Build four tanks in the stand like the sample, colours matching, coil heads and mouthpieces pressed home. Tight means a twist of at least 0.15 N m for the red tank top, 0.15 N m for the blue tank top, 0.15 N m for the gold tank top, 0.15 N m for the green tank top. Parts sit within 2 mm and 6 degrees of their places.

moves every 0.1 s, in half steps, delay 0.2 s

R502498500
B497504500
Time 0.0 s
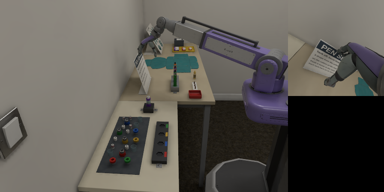C528 R494606600500600500404500529093t515490622i521603619m504605623r487605619l472601598e541562580

B490513500
B480525500
B471535500
B466541501
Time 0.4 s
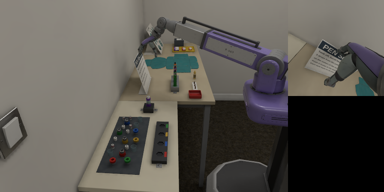C528 R496607594500600500404500529093t515490622i521603619m504605623r487605619l472602598e544562574

B466541501
B469538500
B474532500
B484521500
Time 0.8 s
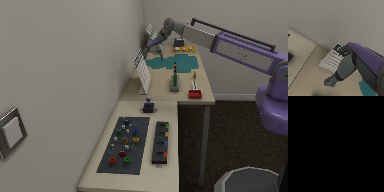C528 R505606573500600500404500529093t515490622i521603619m504605623r487605619l472602598e552562554

B493509500
hold
hold
hold
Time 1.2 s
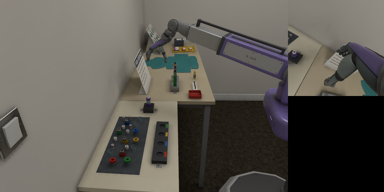C528 R508606566500600500404500529093t515490622i521603619m504605623r487605619l472602598e555562547

hold
hold
hold
hold
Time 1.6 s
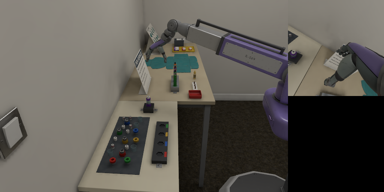C528 R507606567500600500404500529093t515490622i521603619m504605623r487605619l472602598e554562547

R502488500e500490500
R502474500e500476500
R502458500e500460500
R502446500e500448500
R502440500e500442500
R502444500e500446500
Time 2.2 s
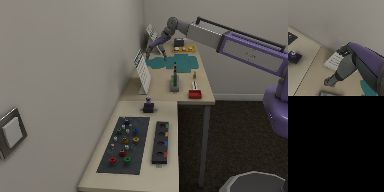C528 R507602567500600500404500529093t515490622i521603619m504605623r487605619l472602598e554558547

R502446500e500448500
R502450498e500452500
R502448498e500450500
R502452500e500452500
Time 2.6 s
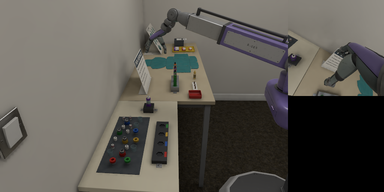C528 R507590567500600500404500529093t515490622i521603619m504605623r487605619l472602598e554545547

R502458500e500458500
R502474500
hold
hold
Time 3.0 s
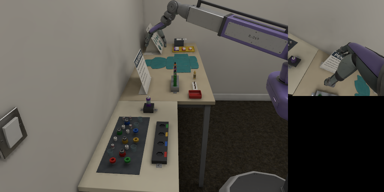C528 R508581567500600500404500529093t515490622i521603619m504605623r487605619l472602598e555537547

hold
hold
hold
Rr500499500
Ri501500500m501500500r500485503l500495503
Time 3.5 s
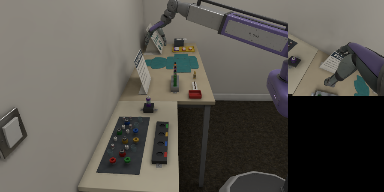C528 R508580567500600500404500529093t515490622i521603619m504605623r487605619l472602598e554537547

Ri502500500r500456498l502473507
Ri502500500m502500500r503435474l506447497
Rr504445459l509441476
Rr503471466l507460470
Rr502491480l504484477
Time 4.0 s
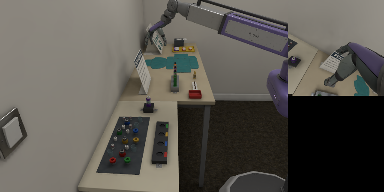C528 R508580567500600500404500529093t515490622i523603619m506605623r488549609l475561603e554537547

Rr500498493l502496491
R500498498t500502500i500499500m500499500r500499495l502498493
R497498492t500505500i500496501m500495500
R490500481t500508500i500493502m500492500l502499496
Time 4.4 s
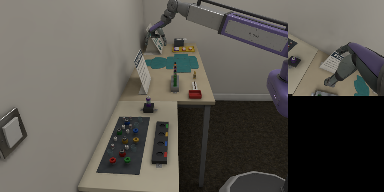C528 R508580567500600500404500529093t515490622i523603619m506605623r491532581l480534576e554537547

R478508459t500510500i500491503m500490500
R465522438t500511500i500492503m500489500
R453546416t500511500i500491502m500489500
R443570401t500511500i500491501m500489500
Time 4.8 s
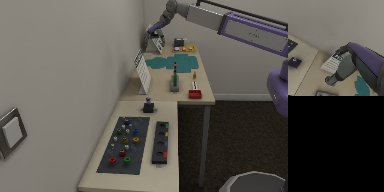C528 R504582561500600500404500529081t515500622i523595622m506596623r491532579l481532571e551538541

R438594392t500509500i500490501m500489500
R436612390500498502500t500507500i500490500m500489500
R438620390t500505500i500490500m500495500
R438624390t500505500m500495500
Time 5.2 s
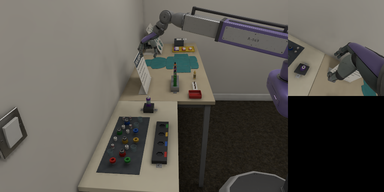C528 R492597542501600500404500529055t515512622i523584623m506582623r491532579l482532571e541553524

R438624390t500505500i500498500
R438624390t500499500i500497500
R438622390t501514496i500489498m500489497r500499497l501500498
R440622393t500498500i500499500m501500500r500500499l501500500
